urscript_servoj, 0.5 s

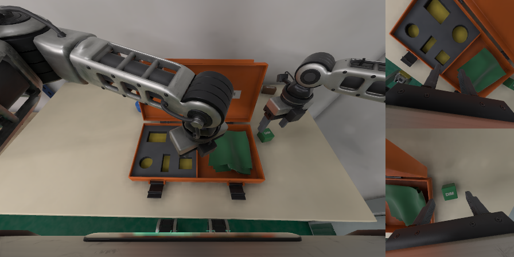R joints 84 62 -97 110 83 -79 -146, 409 -274 75, 0 0 -100, 25 -97 0, 74. L joints 91 10 -96 121 -100 92 -39, 296 -4 122, 16 8 -98, 49 -87 1, 43. Torso joints 422. Base. Head 0 54. Camera 113 0 465, 59 0 -81, 0 -100 0
servoj([1.4736, 1.0770, -1.6957, 1.9189, 1.4531, -1.3865, -2.5425]) # right
rq_move(84) # right
servoj([1.5865, 0.1715, -1.6832, 2.1095, -1.7369, 1.6028, -0.6870]) # left
rq_move(155) # left
set_torso([0.422])
set_base([0.000, 0.000, 0.0000])
set_head([-0.0008, 0.9408])

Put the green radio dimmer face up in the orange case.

servoj([1.4494, 1.0703, -1.7035, 1.9015, 1.4381, -1.3612, -2.5518]) # right
servoj([1.6499, 0.6111, -1.5846, 2.2245, -1.5731, 1.6575, -0.6487]) # left
rq_move(138) # left
set_base([0.000, 0.000, -0.0001])
